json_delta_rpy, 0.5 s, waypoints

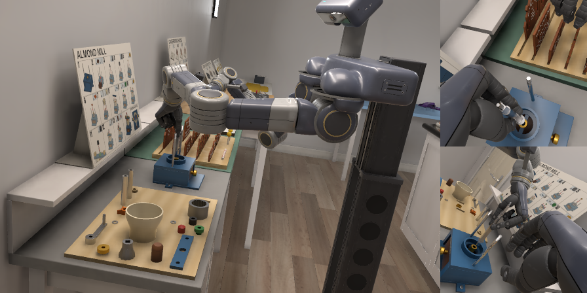R 471 -283 216, 22 48 -85, 31 79 53, 20, tips 15 30 124, 21 64 125, 4 64 125, -12 65 122, -28 67 109. L 516 -124 171, -37 -14 -92, -70 70 17, 0, tips 1 -39 122, 17 -49 125, 6 -45 63, -10 -43 56, -22 -42 50. Base. Camera 272 1210 549, 7 -95 -29, -99 -11 13

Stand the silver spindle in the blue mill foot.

{"right": {"position": {"x": 0.1, "y": 0.2, "z": -0.2}, "rotation": {"roll": -0.1, "pitch": 0.0, "yaw": 0.0}, "grip": 0.21, "thumb": {"thumb_x": 0.1, "thumb_y": -0.3, "thumb_z": 0.1}, "index": {"index_x": 0.0, "index_y": -0.1, "index_z": -0.7}, "middle": {"middle_x": 0.0, "middle_y": 0.8, "middle_z": -0.7}, "ring": {"ring_x": 0.0, "ring_y": -0.1, "ring_z": 0.0}, "little": {"little_x": 0.0, "little_y": 0.5, "little_z": -0.2}}, "left": {"position": {"x": 1.6, "y": -1.6, "z": -1.0}, "rotation": {"roll": 2.7, "pitch": 0.4, "yaw": 13.1}, "thumb": {"thumb_x": 14.6, "thumb_y": -16.6, "thumb_z": -4.6}, "index": {"index_x": 3.1, "index_y": 14.6, "index_z": -6.7}, "middle": {"middle_x": 0.0, "middle_y": 0.0, "middle_z": 0.4}, "ring": {"ring_x": -0.1, "ring_y": -0.2, "ring_z": -0.1}, "little": {"little_x": 0.6, "little_y": 0.4, "little_z": 0.3}}, "base": {"forward": 0.1, "left": 0.0, "turn_left": 0.0}}
